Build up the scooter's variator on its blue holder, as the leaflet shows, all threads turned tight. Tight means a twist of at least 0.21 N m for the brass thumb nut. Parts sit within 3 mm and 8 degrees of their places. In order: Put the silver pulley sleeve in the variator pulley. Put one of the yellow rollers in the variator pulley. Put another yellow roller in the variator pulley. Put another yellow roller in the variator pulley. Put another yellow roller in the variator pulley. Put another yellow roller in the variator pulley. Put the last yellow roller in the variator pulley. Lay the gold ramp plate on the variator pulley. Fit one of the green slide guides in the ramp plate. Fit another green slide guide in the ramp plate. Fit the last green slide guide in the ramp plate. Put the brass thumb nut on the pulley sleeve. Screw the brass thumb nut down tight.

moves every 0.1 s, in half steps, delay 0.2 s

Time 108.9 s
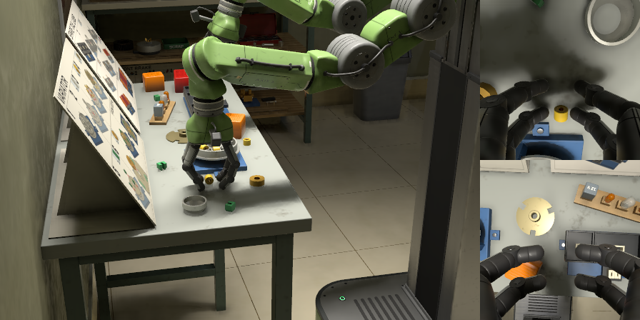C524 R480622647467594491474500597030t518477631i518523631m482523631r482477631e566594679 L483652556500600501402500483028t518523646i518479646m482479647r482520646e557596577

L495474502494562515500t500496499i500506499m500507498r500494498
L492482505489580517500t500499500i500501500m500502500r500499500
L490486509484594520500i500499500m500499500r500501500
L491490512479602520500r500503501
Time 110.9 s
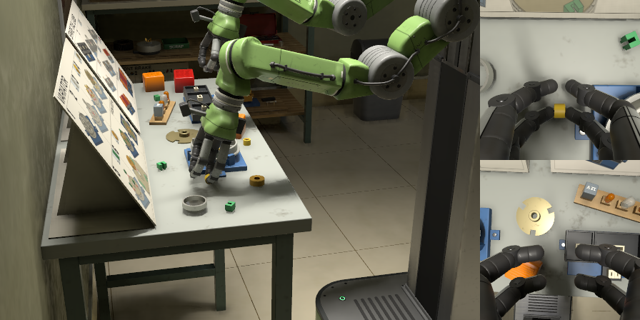C524 R480622647467594491474500597030t518477631i518523631m482523631r482477631e566594679 L478650561465594494483500599009t518513646i518489646m482486646r482514646e574604583

Lt500503502i500494503m500500501r500500501
L502496501i500490504r500501501
L502488501r500501501
L502482501
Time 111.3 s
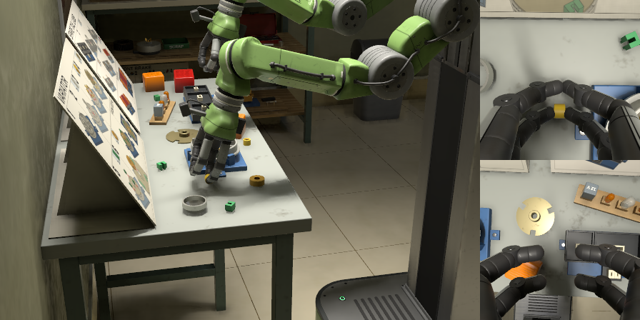C524 R480622647467594491474500597030t518477631i518523631m482523631r482477631e566594679 L478650561465594494483500599000t518510645i518494644m482486647r482513646e574604583

Lr500499500
hold
Lm500502499
Lr500498499
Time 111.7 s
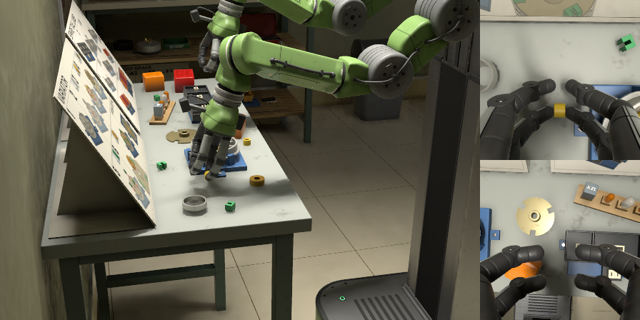C524 R480622647467594491474500597030t518477631i518523631m482523631r482477631e566594679 L478648561465594494483500599010t518513647i518487647m482486647r482514647e574604583

L502496501502496501500
L502490501504484500500m500502499
L505480504510464497500r500498499
L508472507517436496500
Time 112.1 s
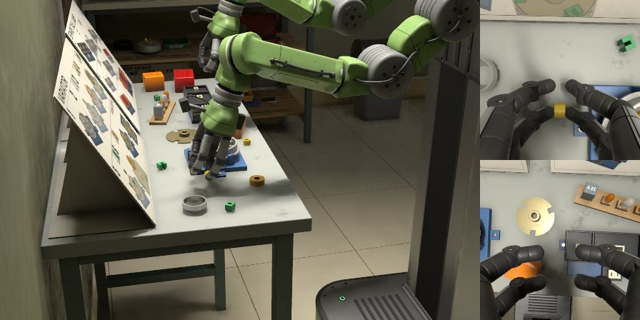C524 R480622647467594491474500597030t518477631i518523631m482523631r482477631e566594679 L478648561466594494481499598010t518513647i518487647m482486647r482514647e574604583

L513466511523414496500r500497499
L517466517524402494500m500503499
L519468522524396494500
L523472528521394495500
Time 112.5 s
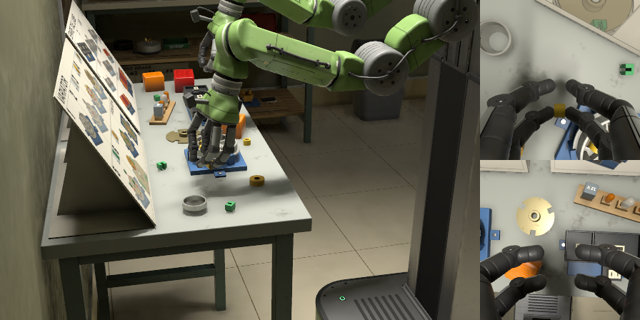C524 R480622647467594491474500597030t518477631i518523631m482523631r482477631e566594679 L480642562472595491437489577010t518513647i518487647m482486647r482514647e572602583

L526474533516392498500
L528476539513392499500r500497499
L527478542511392498500
L527480547509392499500
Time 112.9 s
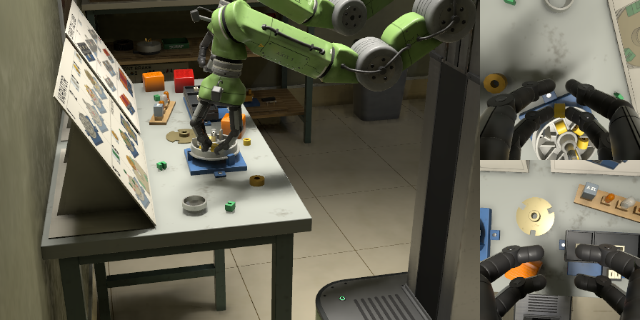C524 R480622647467594491474500597030t518477631i518523631m482523631r482477631e566594679 L485637568483598487402484511010t518513647i518487647m482486647r482514647e569600585

L527484551504392500500r500496499
L526492555502392501500m500504499
Re498502499 L522502554501398503500e490484520
L517518545499416502500
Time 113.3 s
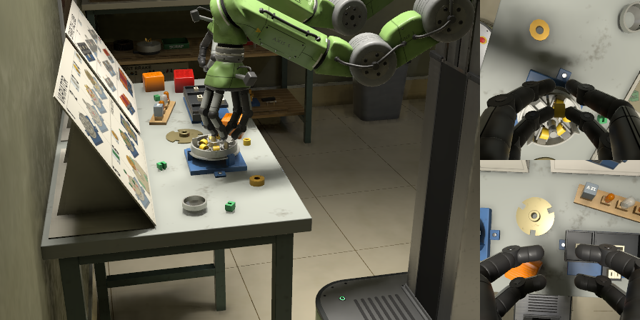C524 R480622647467594491474500597030t518477631i518523631m482523631r482477631e566594679 L491634578494598483422484439010t518513647i518487647m482486647r482513647e567599589

L512526530497440501500m500504498
L507526516500468500500
L502518505500486500500
Lr500496499
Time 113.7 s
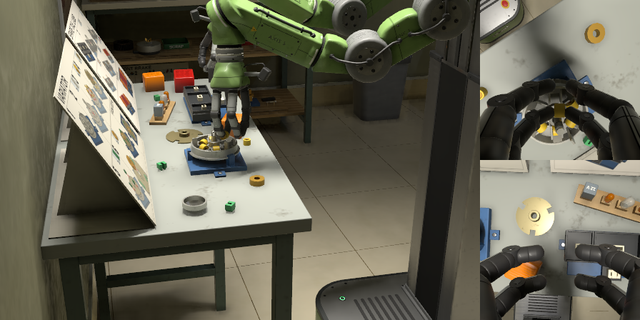C524 R480622647467594491474500597030t518477631i518523631m482523631r482477631e566594679 L494637586502598480465482408010t518513647i518487647m482487647r482513647e566598593

hold
Lm500504499
hold
Re494510498 L503500499499500502500
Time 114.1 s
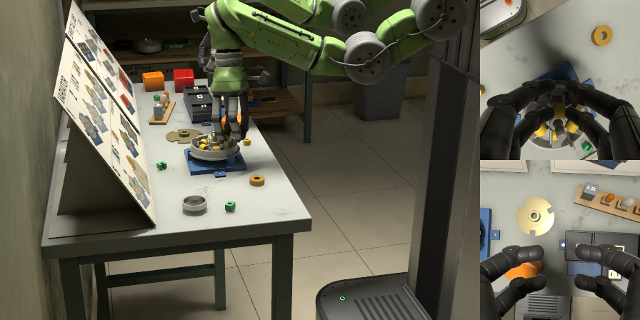C524 R480622647467594491474500597030t518477631i518523631m482523631r482477631e566594679 L494639586503598481468483407010t518513647i518487647m482487646r482514647e566599593

L504504500495500502500
L504510500492500503500r500495498
L505510504
L506510507m500505499
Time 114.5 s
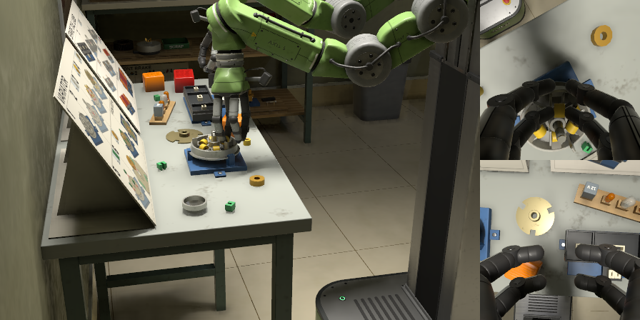C524 R480622647467594491474500597030t518477631i518523631m482523631r482477631e566595679 L494640586502598479468480407010t518513647i518487647m482487647r482513647e567600593

hold
L503504499505502498500
L498502493517502494500m500505498
L499502491524500492500
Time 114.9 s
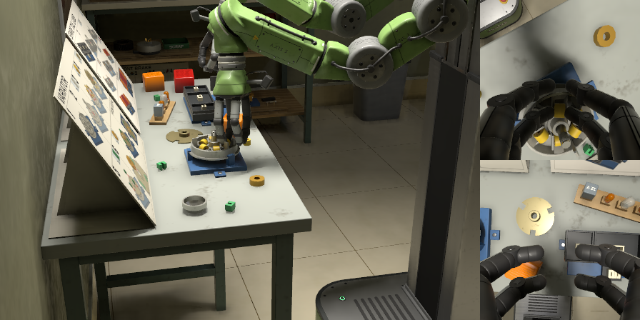C524 R480622647467594491474500597030t518477631i518523631m482523631r482477631e566595679 L495642586501597477468479408010t518513647i518487647m482487647r482513647e568602594

L500500494
L501500496505500498500
Lm500506498
hold
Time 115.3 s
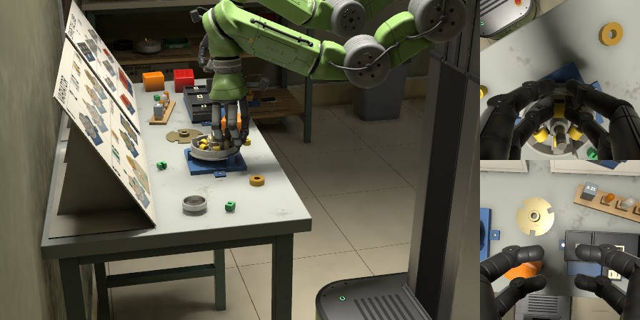C524 R480622647467594491474500597030t518477631i518523631m482523631r482477631e566595679 L494642586505599489467491406010t518513647i518487647m482486647r482513646e565600591

hold
Lt500501500i500499500m500505498r500498499
Lt500504500i500496500m500501498r500502499
Lr500502499
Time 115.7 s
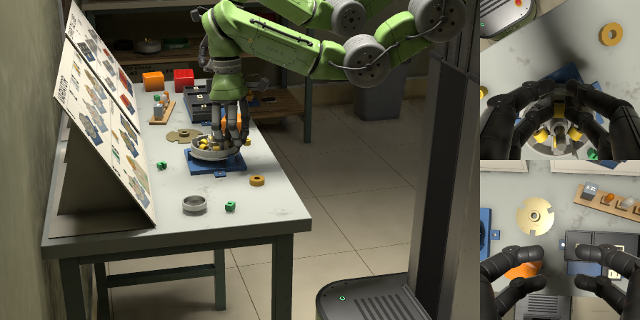C524 R480622647467594491474500597030t518477631i518523631m482523631r482477631e566595679 L494642585505599489467491406011t518513647i518487647m482486647r482513646e565600591

Lm500500498r500502499
Lm500499499r500502500
Lr500502500
Lm500498501r500503501
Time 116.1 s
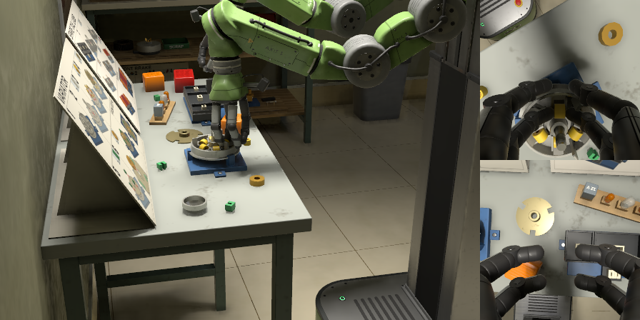C524 R480622647467594491474500597030t518477631i518523631m482523631r482477631e566595679 L494642585506599489467491406018t518517647i518483647m482486645r482515645e565600591

Lm500498501
Lr500503501
Lm500498501r500503501
Lm500499501
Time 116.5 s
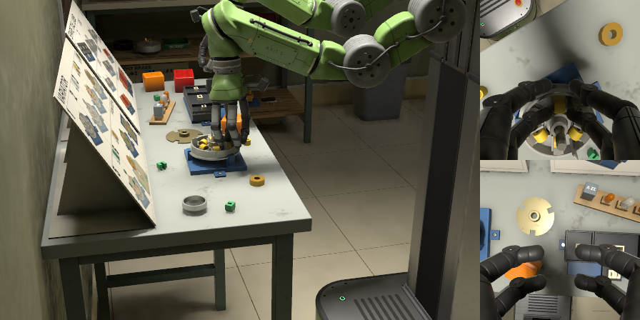C524 R480622647467594491474500597030t518477631i518523631m482523631r482477631e566595679 L494642585505599489467491406018t518517647i518483647m482484646r482516646e565600591

Lr500503501
L504496500
L504488501
L506478507501506498500
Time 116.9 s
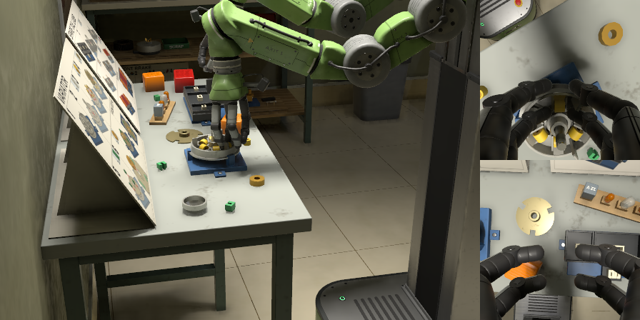C524 R480622647467594491474500597030t518477631i518523631m482523631r482477631e566595679 L494642585505599489467491406018t518517647i518483647m482483647r482517646e565600591

L511470521499522497500
L521474545497544492500t500504500i500496500m500496500r500505500
L530488572494570487500t500505500i500495500m500495500r500504500
L533504586493586484500r500502500
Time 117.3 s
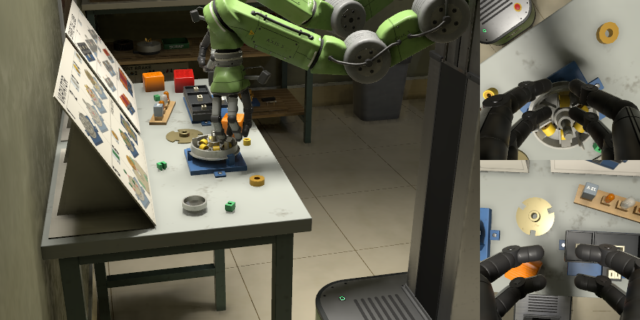C524 R480622647467594491474500597030t518477631i518523631m482523631r482477631e566595679 L495638588506599488457491410018t518517647i518483647m482483647r482519647e566598592

L532522585492588482500
L525532574494578483500
L517532551495558485500
L509524531497538490500
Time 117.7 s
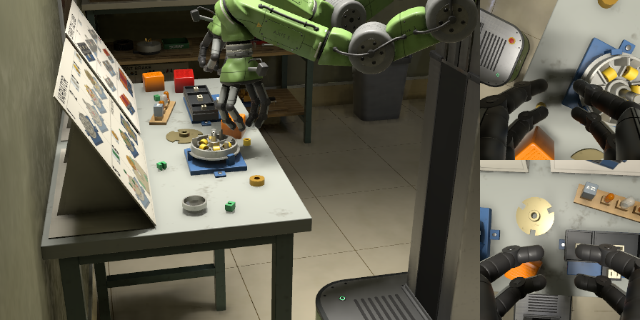C524 R480622647467594491474500597030t518477631i518523631m482523631r482477631e566595679 L502640605507597478414495450028t518522647i518478647m482478647r482522647e570595598

L506512513500518496500
hold
hold
hold
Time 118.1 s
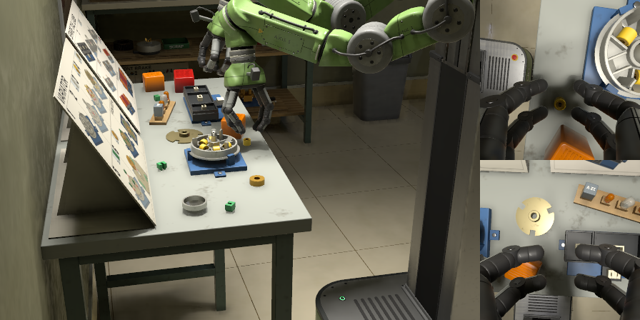C524 R480622647467594491474500597030t518477631i518523631m482523631r482477631e566595679 L503644610508596475404500471028t518522647i518478647m482478647r482522647e571596602

L503506499
L503514499
L501524496
L501530496
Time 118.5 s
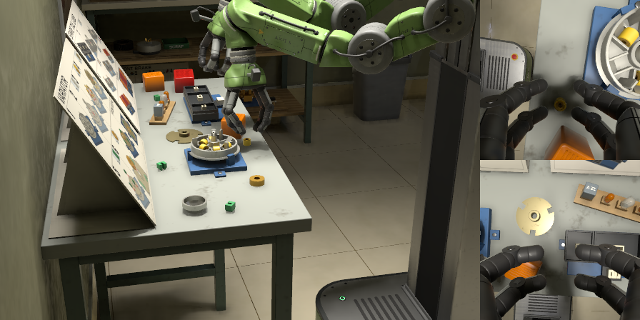C524 R480622647467594491474500597030t518477631i518523631m482523631r482477631e566595679 L503645610508597475404500471028t518522647i518478647m482478647r482522647e571596602

L501528496
L503520499
L503510499
hold
